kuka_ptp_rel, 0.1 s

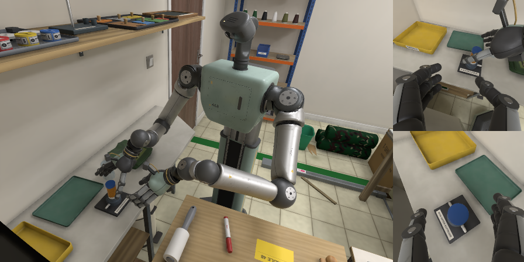R joints 10 26 -23 119 22 -88 107, 591 -272 121, 61 -21 -76, -21 -97 9, 126, tips 0 -74 146, 23 74 146, 0 73 147, -23 74 147. L joints 47 21 -48 102 -59 -29 158, 581 -99 188, 37 -70 -61, -89 -46 1, 66, tips 0 42 145, 23 -41 146, 0 -41 146, -23 -41 146. Torso joints 773. Base. Camera 937 374 827, -70 -46 -54, -58 82 6

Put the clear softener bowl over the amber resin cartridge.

R: PTP_REL {A1 -0.41, A2 -0.26, A3 0.76, A4 -0.05, A5 -2.39, A6 0.29, A7 1.70}
L: PTP_REL {A1 -0.32, A2 0.13, A3 -0.30, A4 -0.18, A5 0.66, A6 0.06, A7 -0.58}
L: GRIP(65.9)
SET_torso({t1 3.6})
